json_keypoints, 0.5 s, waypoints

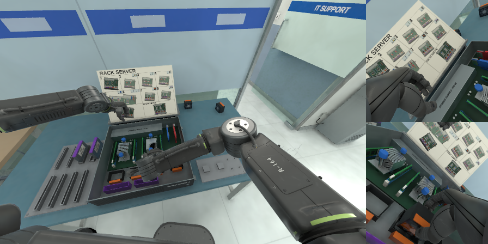R 392 162 76, 3 -1 -100, 97 22 3, 31, tips 12 16 105, 21 59 105, 8 60 105, -8 28 56, -17 33 47. L 545 331 215, 0 0 -100, -100 0 0, 18, tips 13 -24 104, 20 -54 105, 6 -55 105, -8 -34 56, -18 -33 50. Base. Camera 134 9 634, 69 5 -72, 8 -100 0
{"right": {"points": [388.1, 163.3, 196.0, 366.8, 156.3, 75.3, 416.9, 167.7, 76.8], "thumb": [11.8, 15.7, 104.6], "index": [20.9, 59.3, 105.2], "middle": [7.9, 60.0, 105.0], "ring": [-7.8, 27.9, 56.1], "little": [-17.0, 32.7, 47.2]}, "left": {"points": [544.8, 330.8, 335.5, 526.2, 330.6, 215.4, 563.7, 330.6, 215.5], "thumb": [12.8, -24.3, 104.1], "index": [19.8, -54.3, 104.8], "middle": [5.7, -54.6, 104.9], "ring": [-8.4, -33.6, 55.8], "little": [-17.9, -33.1, 49.7]}, "base": [0.0, 0.0, 0.000]}

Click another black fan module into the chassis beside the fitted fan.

{"right": {"points": [387.6, 163.6, 189.7, 373.5, 157.7, 69.3, 409.1, 165.7, 70.2], "thumb": [17.3, 57.6, 85.2], "index": [17.4, 37.0, 97.3], "middle": [4.7, 38.2, 95.8], "ring": [-7.8, 28.2, 55.7], "little": [-16.9, 32.7, 47.5]}, "left": {"points": [544.5, 330.8, 335.6, 525.8, 330.6, 215.5, 563.5, 330.6, 215.6], "thumb": [12.9, -24.8, 104.1], "index": [19.8, -55.1, 105.7], "ring": [-8.7, -33.2, 55.9], "little": [-17.7, -33.0, 49.7]}}
